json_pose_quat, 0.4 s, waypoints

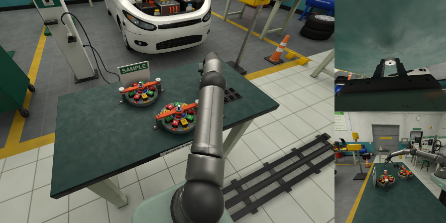R 723 -493 48, 47 -28 -84, 49 87 -2, 30. Camera 4 118 671, 60 -26 -76, -40 -91 0
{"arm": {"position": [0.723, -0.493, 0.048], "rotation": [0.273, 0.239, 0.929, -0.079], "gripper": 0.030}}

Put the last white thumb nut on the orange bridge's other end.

{"arm": {"position": [0.677, -0.412, 0.114], "rotation": [0.205, 0.065, 0.975, -0.054], "gripper": 0.020}}
